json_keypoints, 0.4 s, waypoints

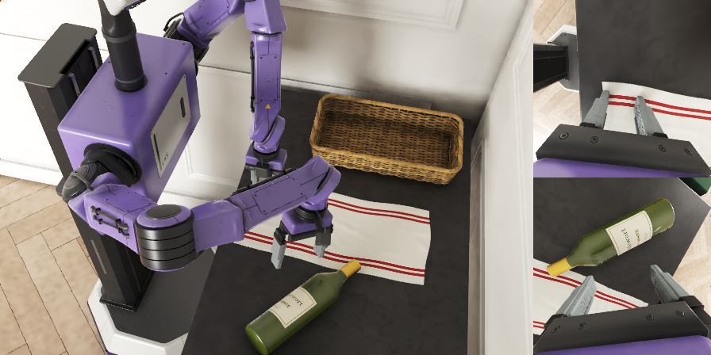R 472 -171 911, -7 -25 -97, -75 -62 21, 94. L 325 89 794, 0 0 -100, 100 1 0, 44. Base. Camera 587 -831 1992, -17 61 -78, 96 28 0
{"right": {"points": [480.2, -140.7, 1026.8, 514.9, -135.4, 898.7, 429.1, -206.4, 923.2]}, "left": {"points": [325.5, 88.6, 913.8, 357.4, 88.8, 793.7, 293.1, 88.3, 793.8]}, "base": [0.0, 0.0, 0.000]}

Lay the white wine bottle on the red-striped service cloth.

{"right": {"points": [498.0, -166.0, 1025.9, 491.7, -139.1, 896.0, 479.8, -249.0, 923.8]}, "left": {"points": [325.5, 88.6, 913.3, 357.5, 88.8, 793.3, 293.2, 88.3, 793.4]}}
